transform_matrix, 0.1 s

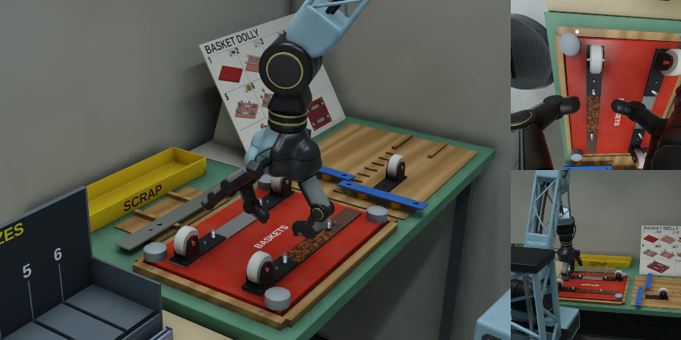R 575 90 106, 5 0 -100, 99 11 5, 46, tips 0 -36 157, 30 124 157, 0 34 160, -30 124 157. Base. Camera -116 961 695, 60 -69 -40, -76 -65 1
matrix: -0.107 0.993 0.051 0.575 0.994 0.107 -0.004 0.090 -0.010 0.050 -0.999 0.106; gripper: 0.046; thumb: 0.000 -0.036 0.157; index: 0.030 0.124 0.157; middle: 0.000 0.034 0.160; ring: -0.030 0.124 0.157
base: 0.000 0.000 0.000

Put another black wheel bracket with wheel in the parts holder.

matrix: -0.109 0.993 0.049 0.569 0.994 0.109 0.002 0.133 -0.003 0.049 -0.999 0.095
